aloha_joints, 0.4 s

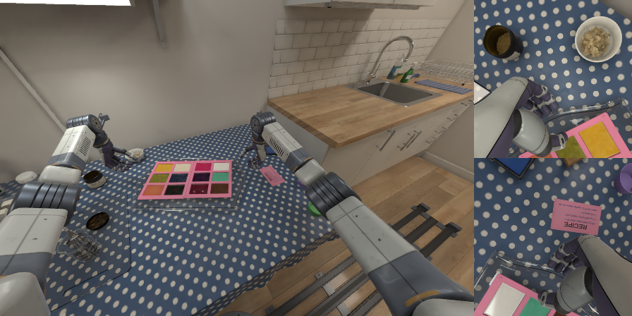R joints 67 2 -47 50 45 -95 123, 697 -10 110, 8 67 -74, 6 -74 -67, 37, tips 15 21 125, 21 72 126, 4 72 125, -12 73 122, -28 75 110. L joints 64 41 -24 36 46 -93 80, 652 523 109, 20 -65 -74, 6 -74 67, 37, tips 15 -21 124, 21 -72 126, 4 -73 125, -12 -73 122, -27 -75 110. Torso joints 649. Base. Head 3 41. Camera 134 5 608, 75 4 -66, 5 -100 0
[1.114, 0.719, -0.418, 0.628, 0.800, -1.629, 1.390, 0.38, 0.015, -0.021, 0.124, 0.021, -0.072, 0.126, 0.004, -0.073, 0.125, -0.012, -0.073, 0.122, -0.027, -0.075, 0.110, 1.163, 0.040, -0.818, 0.872, 0.790, -1.654, 2.155, 0.38, 0.015, 0.021, 0.125, 0.021, 0.072, 0.126, 0.004, 0.072, 0.125, -0.012, 0.073, 0.122, -0.028, 0.075, 0.110, 0.649, 0.000, 0.000, 0.000, 0.052, 0.721]

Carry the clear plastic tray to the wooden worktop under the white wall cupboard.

[1.057, 0.697, -0.411, 0.598, 0.800, -1.559, 1.355, 0.27, 0.015, -0.027, 0.124, 0.021, -0.066, 0.125, 0.004, -0.067, 0.125, -0.012, -0.066, 0.122, -0.027, -0.070, 0.109, 1.048, 0.089, -0.826, 1.002, 0.755, -1.632, 2.224, 0.26, 0.015, 0.027, 0.125, 0.021, 0.066, 0.126, 0.004, 0.067, 0.125, -0.012, 0.066, 0.122, -0.027, 0.069, 0.109, 0.649, 0.000, 0.000, 0.000, 0.050, 0.721]
